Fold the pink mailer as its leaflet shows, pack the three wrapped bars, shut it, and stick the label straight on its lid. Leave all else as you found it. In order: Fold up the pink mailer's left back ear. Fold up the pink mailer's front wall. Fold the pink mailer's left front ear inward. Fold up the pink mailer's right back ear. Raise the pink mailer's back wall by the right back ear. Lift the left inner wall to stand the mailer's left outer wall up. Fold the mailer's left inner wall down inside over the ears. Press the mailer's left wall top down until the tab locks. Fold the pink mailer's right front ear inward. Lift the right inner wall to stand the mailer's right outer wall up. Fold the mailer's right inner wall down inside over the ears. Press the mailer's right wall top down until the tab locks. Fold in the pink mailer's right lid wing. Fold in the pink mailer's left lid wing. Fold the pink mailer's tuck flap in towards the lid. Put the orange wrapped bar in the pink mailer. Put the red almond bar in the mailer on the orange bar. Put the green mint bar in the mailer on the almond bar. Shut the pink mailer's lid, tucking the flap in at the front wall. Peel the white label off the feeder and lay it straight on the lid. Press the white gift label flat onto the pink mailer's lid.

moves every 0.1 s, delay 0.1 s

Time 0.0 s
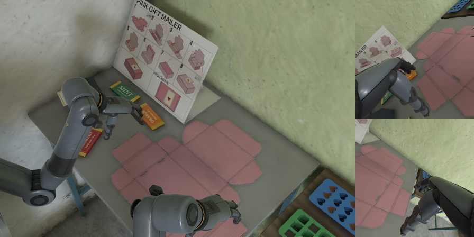C550 R520719350500600501582500557096t517487622i529606624m506607625r482607621e478722264 L458728433500600500418500442096t517513622i529394623m506393625r482393621e396752393

hold
R500498500 L500498500
R500493500e500493500 L500493500e500493500
R500486500e500486500 L500486500e499486500
R499480500e500480500 L499480500e499480500
R499476500e501478501 L499476500e501478500
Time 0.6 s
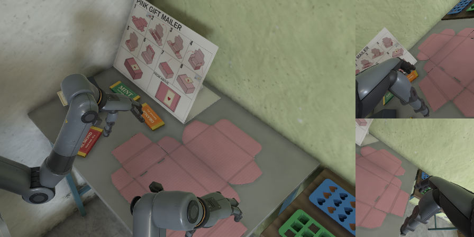C550 R520714350500600501582500557096t517487622i529606624m506607625r482607621e478717264 L458723433500600500418500442096t517513622i529394623m506393625r482393621e396747393

R500472500e502476502 L500473500e504476501
R500475500e501477501 L500476500e502477501
R500479500e500478499 L500479500e500479500
R500481500e500479499 L500479500e500480500
R500480500e500480500 L500479500e500480500
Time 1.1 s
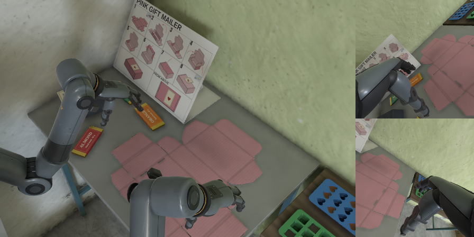C550 R520701350500600501582500557096t517487622i529606624m506607625r482607621e479705264 L458710433500600500418500442096t517513622i529394623m506393625r482393621e397734393

R500479500e500480500 L500479500e500480500
R500479500e500480500 L500480500e499480500
R499481500e499480500 L500481500e499480499
R499480500e500480500 L500479500e500479500
R500480500e500480500 L500480500e500480500
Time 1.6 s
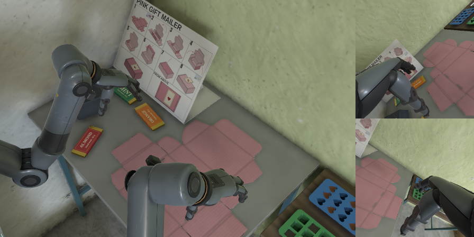C550 R520690350500600501582500557096t517487622i529606624m506607625r482607621e479694264 L458699433500600500418500442096t517513622i529394623m506393625r482393621e397723393

R500480500e500480500 L500481500e499481500
R500482500e499481499 L500483500e498481499
R500487500e497483498 L499486500e496484498
R500494500e498491498 L499493500e496491498
hold
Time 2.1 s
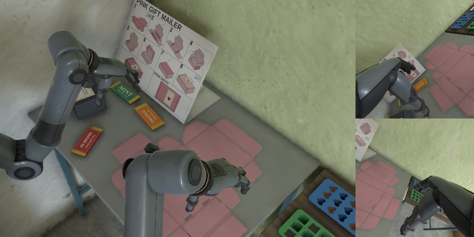C550 R520682350500600501582500557096t517487622i529606623m506607625r482607621e478685264 L458691433500600500418500442096t517513622i529394623m506393625r482393621e396715393

R500499500
L501499500
hold
hold
B497500495
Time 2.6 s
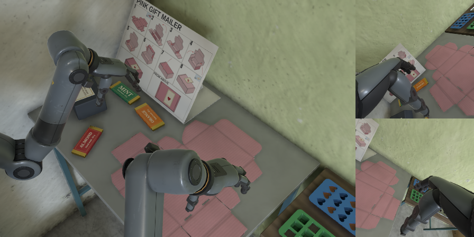C550 R520682350500600501582500557096t517487622i529606623m506607625r482607621e478685264 L458691433500600500418500442096t517513622i529394623m506393625r482393621e396715393

B490500482
B480501465
R498498496 L498498496 B471501449
B464502439
R497498496 L498497496 B460503432
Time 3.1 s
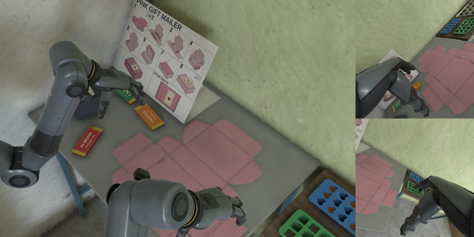C550 R512682324500600501589500546096t517487622i529606623m506607625r482607621e459685244 L462691414500600500411500454096t517513622i529394623m506393625r482393621e395715382

R498499499 B458503428
L500500501 B458503430
B460503435
B465502442
B472501454
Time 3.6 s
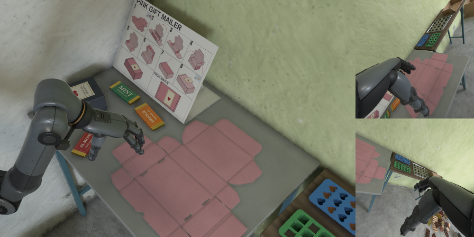C550 R487682277500600501598499522096t517487622i529606623m506607625r482607621e415685213 L462691377500600500402500478096t517513622i529394623m506393625r482393621e389715364

L501501503 B481501469
R503501504 B490501484
B501500494
R503501503 L502501503 B514500495
L502501502 B528500487
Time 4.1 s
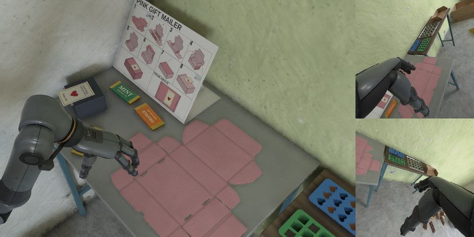C550 R481682268501600501599499516096t517487622i529606623m506607625r482607621e406685208 L462691369501600500401501484096t517513622i529394623m506393625r482393621e389715360

B540500479
L505502498 B550499472
R503502498 B558498469
B562498469
B563498471
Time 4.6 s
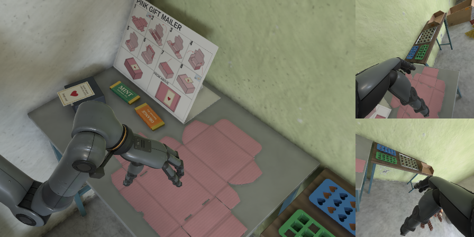C550 R501682259500600501600500508096t517487622i529606623m506607625r482607621e419685206 L491691362500600500400500492096t517513622i529394623m506393625r482393621e413715359

B560498473
B554499475
B546499480
B535499484
R498498501 B522500489
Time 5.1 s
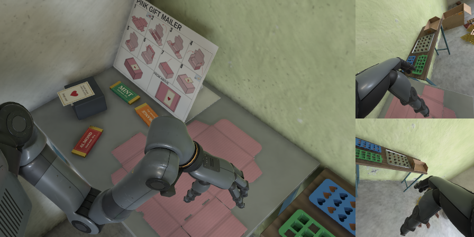C550 R525683247500600501600500499096t517487622i529606623m506607625r482607621e439685202 L524691350500600500400500501096t517513622i529394623m506393625r482393621e447715355

L496498501 B508500498
B500500508
B498500519
B499500532
R502501502 L502502502 B500500544
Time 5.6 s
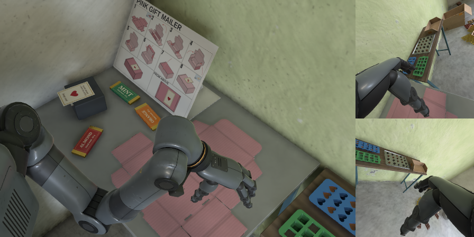C550 R530682251501600501600499502096t517487622i529606623m506607625r482607621e447685203 L525691354500600500400500498096t517513622i529394623m506393625r482393621e451715356

B500500553
R501500502 L500500502 B499500561
B498500567
R498498501 B498500573
B498500578
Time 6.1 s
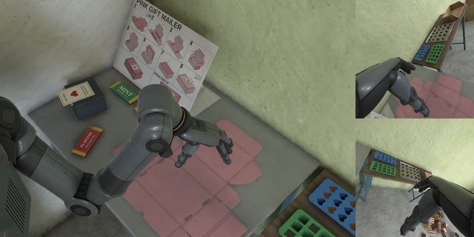C550 R541682285500600501597500524096t517487622i529606623m506607625r482607621e471685219 L512691384500600500403500475096t517513622i529394623m506393625r482393621e440715369

L501501501 B499500580
B499500581
R500500501 L499500501 B499500579
B498500576
L499499499 B498500570
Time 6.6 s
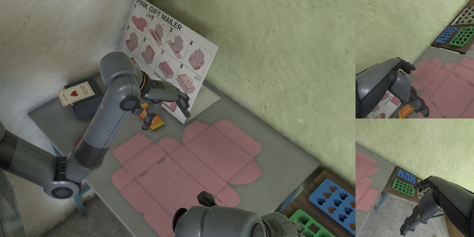C550 R543682325500600501587500549096t517487622i529606623m506607625r482607621e491685240 L490691413500600500413500451096t517513622i529394623m506393625r482393621e426715378

B498500563
B499500554
R500500498 B499500545
L501500499 B499500534
B500500523
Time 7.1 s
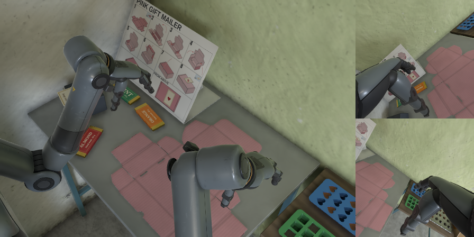C550 R537682358500600501574500567096t517487622i529606623m506607625r482607621e506685266 L465691432500600500426500433096t517513622i529394623m506393625r482393621e408715384

B500500511
R501500498 L501499499
hold
hold
L500500500
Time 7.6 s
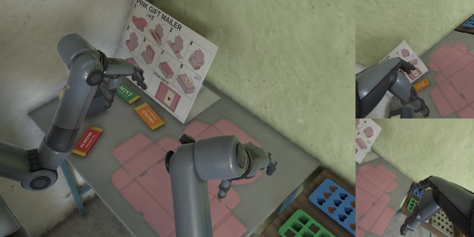C550 R536682360500600501573500568096t517487622i529606623m506607625r482607621e507685268 L463691433500600500427500432096t517513622i529394623m506393625r482393621e407715384

hold
hold
hold
R496507506500495500500t500503501i500497501m500496500r500496500 L505506501500506498500t500497501i500503501m500504500r500504500e493503505
R491516513500489500500t500509502i499491501m500491500r501491500 L510513504499512497500t500491502i499509501m500509500r501510500e485507510
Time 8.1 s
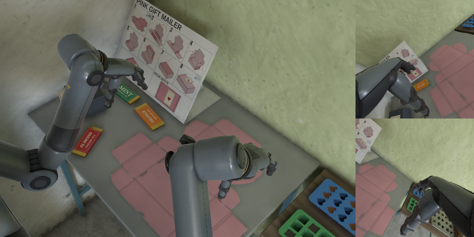C550 R536682360500600501573500569096t517487622i529606624m506607625r482607621e507685268 L464691433501600500426500432096t517513622i529394623m506393625r482393621e407715384

R486527521499482500500t500511502i499489501m500488500r501488500 L515521508498519495500t500489501i499511501m500512500r501512500e478508515
R483534528499477500500t500510501i499488500m500488500r501489500 L520527510498524493500t500490501i499512500m500512500r501512500e474508518
R482537530499475500500t500511500i499489500m500488500r501488500 L522530509497527492500t500489500i499511500m500512500r501512500e472507522
R481537530499475501500t500510500i499488500m500488500r501488500 L522531509497527492500t500488500i499512500m500512500r501512500e473503525
R481537529500475501500t500510500i499488500m500488500r501488500 L523530509498527492500t500489500i499512500m500512500r501512500e476498528
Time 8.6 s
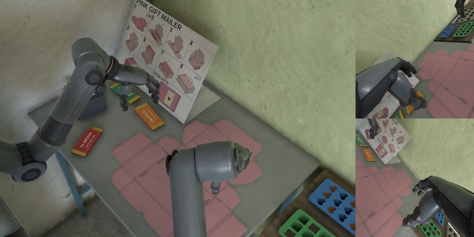C550 R527701374500600498538502593067t517504624i527587625m506588625r484587621e505691272 L475705437511599494405508471066t517496624i527413625m506412625r484413621e393718396

R481537529500475500500t500510500i499489500m500488500r501488500 L523531510498527492500t500489500i499511500m500512500r501511500e480493530
R481537529500476500500t500509500i499488500m500488500r501488500 L523531510497527492500t500491500i500505500m500505500r500505500e488489529
R481536530500476500500t500509500i499490500m500489500r501490500 L523530511497527492500t500497500i500504500m500505500r500504500
R482537530500475500500t500509500i499495500m500495500r500495500 L523529511497527492500t500498500m500502500
R483534527500476500500t500501500m500499500r500497500 L522528509498525493500m500501500
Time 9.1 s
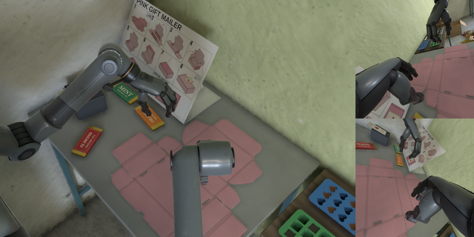C550 R516720390501600498492502600037t517518624i526571625m506571625r485571621e504696283 L487722442517597482404521520045t517485624i526424625m506423625r485423621e391712409

R488523518500484500500t500506499i500495499m500497499 L515518506499517494500t500492499i500505499m500502499
R495510507500493500500t500502500i500499500m500498500 L506507502499508497500t500499500i500501500m500501500
R498501501t500504499i500498500m500499500 L501501500t500494499i500503500m500502500
Rt501512498i500495499m500497500 Lt500502500i500498500m500499500
Rt500503500i500499500m500499500 Li500498500m500499500
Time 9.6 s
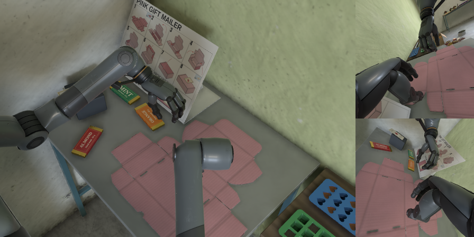C550 R513727395501600498477503597028t517524623i525568624m506569624r485570621e504697288 L492726443519596478410526535037t517480623i526427625m506425624r485424621e395708412

Ri500502500m500501500
Rt499496501m500502500
Rm500501500
R499505499 L499504499
R499516500 L499514500
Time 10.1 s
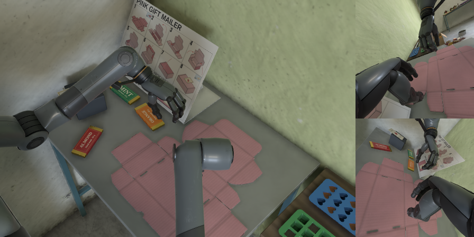C550 R513727395501600498478503597029t517524624i526570625m506570624r485570621e503697288 L492727443519596478410526535042t517482623i526424625m506424624r485424621e395708412

R498527501 L499524500
R498533502 L500530501
R498537502 L499533501
R498539502 L499534500
R498534501500500500500 L499530500
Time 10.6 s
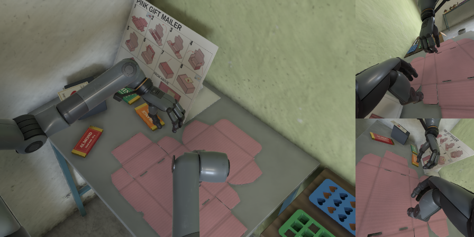C550 R512745396501600497478503597029t517524624i526570625m506570624r485570621e499702288 L491743444519596477410526535042t517482623i526424625m506424624r485424621e394710410

R498524501 L499521500
R499513501 L499512500
hold
R500501500
hold
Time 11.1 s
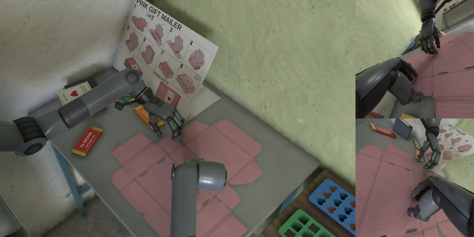C550 R512752396501600497478503597029t517524624i526570625m506570624r485570621e498704288 L491749444519596478410526535042t517482623i526424625m506424624r485424621e394711409

L500500500
R499501500
R499504500
R500506499
R500507499
R500508500
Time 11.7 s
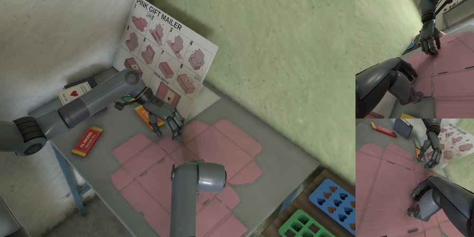C550 R512753396501600497478503597029t517524624i526569624m506570624r485570621e497705288 L491749444519596478410526535042t517482623i526424625m506424624r485424621e394711409

R500510499
R501511498
hold
Ri500503502m500501501
hold
Ri500504502m500502501
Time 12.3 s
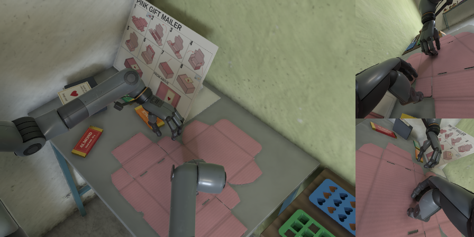C550 R511754397501600499478501597028t517524624i525567624m506569624r485570621e497705288 L491749444519596478410526535042t517482623i526424625m506424624r485424621e394710409

R501513497
R501516497i501506501
R501518497
R501520497i501507502
R501521497i501508502m500502501
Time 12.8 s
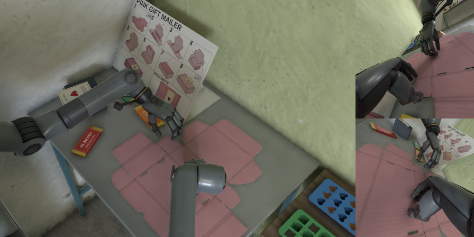C550 R511754397501600500478501597028t517524624i525567624m506569624r485570621e497705289 L491749443519596478410526535042t517482623i526424625m506424624r485424621e394710409

hold
Ri501509502
Ri501510502m500503501
hold
Rt500501500i501511502 L503503502
R501523497i501512502 L503505502
L503507502
Ri501513502m500503501 L502508502
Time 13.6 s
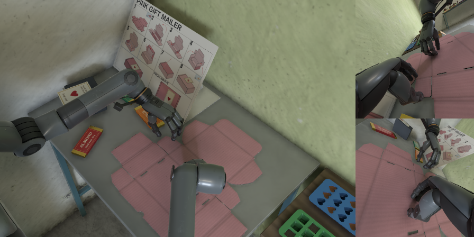C550 R511754397501600500478500597028t517524623i525567624m506569624r485570621e497705289 L491750443519596478410526535042t517482623i526424625m506424624r485424621e394710409

Rt500501500i501513502 L503509503
Ri501514502 L503509503
Rm500503501 L503508503
Rt500502500i501515502 L503508502
L503508502
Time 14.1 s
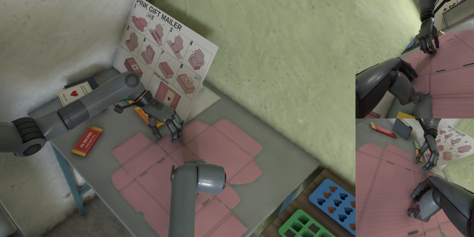C550 R511754397501600500477500597028t517524623i525567624m506570624r485570621e497705289 L491752443519596478410526535042t517482623i526424625m506424624r485424621e395710409

Ri501516502m500503501 L502508502
L502503502
Ri501516502
Ri502517502 L503503503
hold
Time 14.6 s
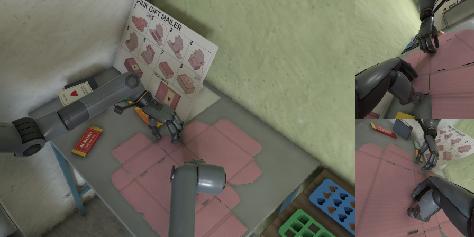C550 R511754397501600500477500597028t517524623i525568624m506570624r485570621e497705289 L491753443519596478410526535042t517482623i526424625m506424624r485424621e395711409

hold
Ri502518502
Rt500500501 L503503502
Rm500502502 L504503501
Ri502519503 L506504499
R501523498i502519502 L507504498
L507503498
Rm500502501 L507504498t500499500
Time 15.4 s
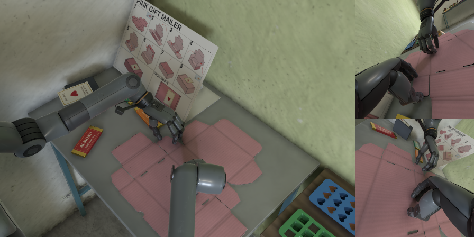C550 R511754397501600500477500597028t517525624i525568625m506570625r485570621e497705289 L492753442519596478410526535043t517483623i526424625m506424624r485424621e395711409

L507504498
Rt500499500 L507505497t501495500
Ri502520502 L502504504
L501505505t503491500
Lt503491500
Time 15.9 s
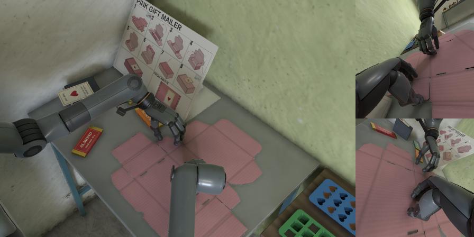C550 R512754397501600500477500597028t517525624i525568625m506570625r485570621e497705289 L492752442519596478410525535045t516485624i526424625m506424624r485424621e395710409

Rt500499500 Lt502492500
Ri502521501
Rm500501500 Lt502492499
L504505500t502491499
Rt500498499i502521501 L505505499
Rt500498500 L506503498t503491499
Ri502521502 L507501498t503490499
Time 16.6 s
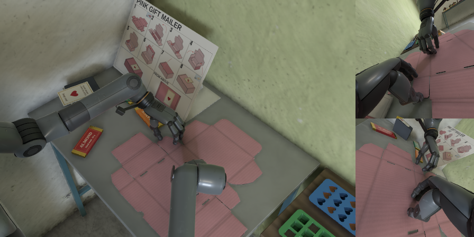C550 R511754397501600500477500597029t517524623i526569624m506570624r485570621e497705288 L492752441518596478410525535044t516485624i526424625m506424624r485424621e395711408

Rt500501500i501508501 L507495498
Rt500506500i500501501m500499500 L508487497t504488499
Rt501510499i500497500m500498500 L509483495t505487498
Rt501512498i500496500m500498500 L512483492t505486498
L510485494t505485498e497498505
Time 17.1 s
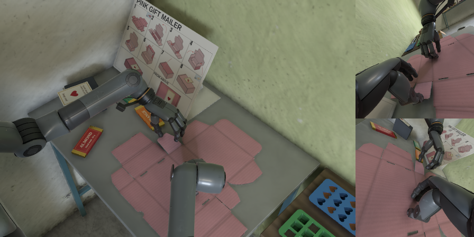C550 R511754397501600499477501597028t517523623i525567624m506568624r485570621e497705289 L494745440518596479410525535046t516486624i526424625m506424624r485424621e396710408

Rt501511498i500498500 L504489501t505484498e492497510
Rt501508499i500499500 L497498508500499497500
Rt501504500i500500501 L494508511502498492500t502493499
Rt501503500i500501501m500501500 L493515513503497488500t498506501
Rt501502500 L494518512503497487500t497510502
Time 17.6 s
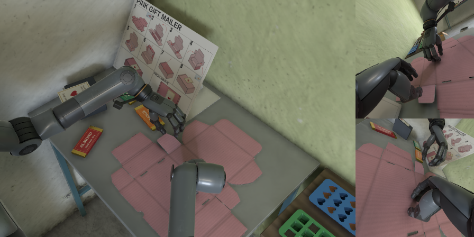C550 R511754397501600499478501597025t516526623i525566624m506568624r485570621e497705289 L492744443529594482412534534032t520472622i526424625m506424624r485424621e389713409

R502523495t501501500i500502501 L496519510503497489500t497510501
R501523496m500501501 L499521506
Rt500500501 L506518499
Rt501501500 L517509487
L521499481500501500500
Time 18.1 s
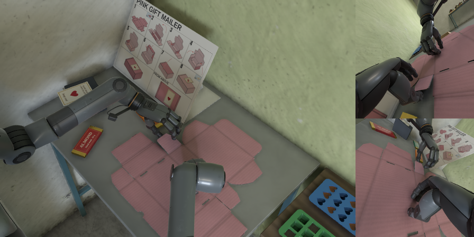C550 R511754398501600499478501597025t516525623i525566623m506568624r485570621e497705289 L493751442539591485415541532042t517483623i526424625m506424624r485424621e387716405

R502523495 L518489484500502500500
L514484488499504501500
L515485487500507501500t500499501
Rt501503500i500502501 L517490485500508500500e509490509
L519495483500508500500e509489510
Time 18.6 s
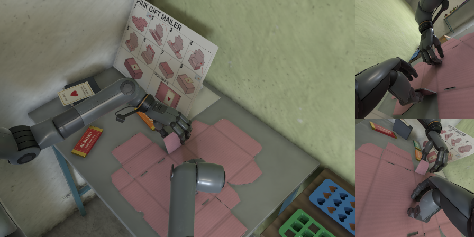C550 R511754398501600499477501597025t516525623i525566623m506567624r485570621e497705289 L500744434537591483418541539043t517484624i526424625m506424624r485424621e391715405

L518501484500507501500t500497500
L517506484499507501500
L515509486499505500500t500497499e509494504
L513512490t501497499e504495505
L511514494e504498501
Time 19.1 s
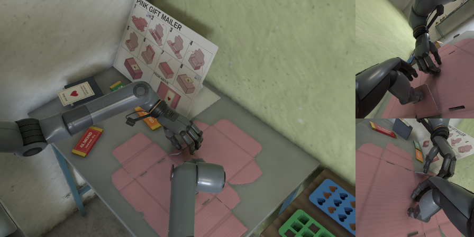C550 R511754398501600499477501597025t516525623i525566623m506568624r485570621e497705289 L507745425535591478423541548042t516482624i526424625m506424624r485424621e397709409

L509512495t501498500
L507510497
L505510499
R502523495 L504508500
hold
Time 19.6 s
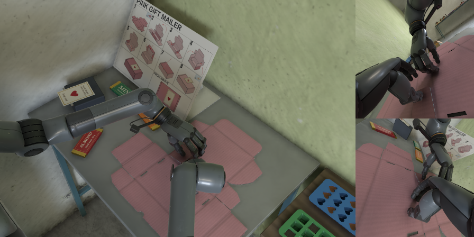C550 R511754398501600499477501597025t516525623i525566623m506568624r485570621e497705289 L510749422535591478423541548040t517481623i526424625m506424624r485424621e398710408

Lt500501500
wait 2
L503503502t500502500
hold
L504504503
L505506504
Lt499502500
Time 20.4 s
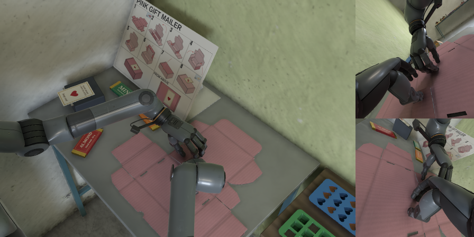C550 R511754398501600500477501597025t516525623i525566623m506568624r485570621e497705289 L510749423535591478423541548041t518482623i526424625m506424624r485424621e399709408

hold
hold
L497495509t498502501
L489486518500499500500
L478483529500493500500
L471483532499488501500
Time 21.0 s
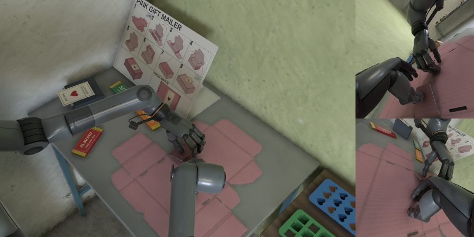C550 R511754398501600500477501597025t516525623i525566623m506568624r485570621e497705289 L506745427536591479422541547043t516484624i526424625m506424624r485424621e393710410

L472479511499484503500t501499499
L477476482500480505500
L480485459500475506500e461529462
L480496450500472507500e469530446
Rt501502500 L481501447500470507500e475525442
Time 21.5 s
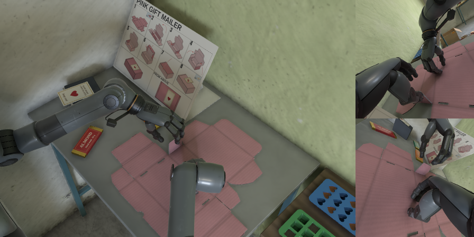C550 R511754398501600499477501597025t516525623i525566623m506568624r485570621e497705289 L492735425535593491409536519042t517483623i526424625m506424624r485424621e376720402

L481502448500469507500e477516452
L484504446499468506500e480509465
L488507443497469504500e487505475
Rt501503500 L496513440495470501500e495503483
L503520441493473498500e503501490
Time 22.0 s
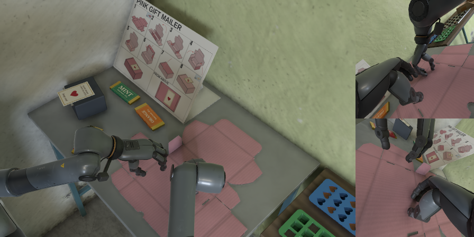C550 R511754398501600500477501597025t516525623i525566623m506568624r485570621e497705289 L480735393526596507412526460042t517483623i526424625m506424624r485424621e364728378

L506534452494479496500e505500502
L505543467495485497500e505499511
L504534484497492499500e504498513
L503517497e503498511
L503507502499500500500e501499507
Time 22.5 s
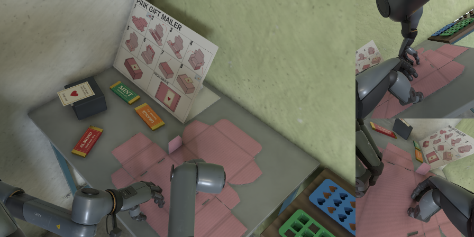C550 R511754398501600499477501597025t516525623i525566623m506568624r485570621e497705289 L482750374529595508430527434042t517483623i526424625m506424624r485424621e366728381

hold
hold
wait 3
L502501502
hold
hold
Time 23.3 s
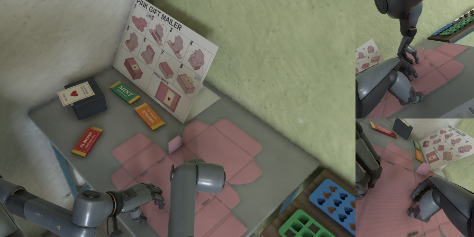C550 R511754398501600500477501597025t516525623i525566623m506568624r485570621e497705289 L481751374529595507429526434042t517483623i526424625m506424624r485424621e366728382

Rt501502500
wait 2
L503504502
L503506502
L503507502
L503508502
L503508502
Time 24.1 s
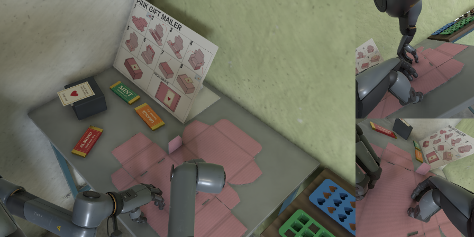C550 R511754398501600500477501597025t516525623i525566623m506568624r485570621e497705289 L482752374529595507429526434042t517483623i526424625m506424624r485424621e366728382

L503502502
Lt500500501
hold
hold
hold
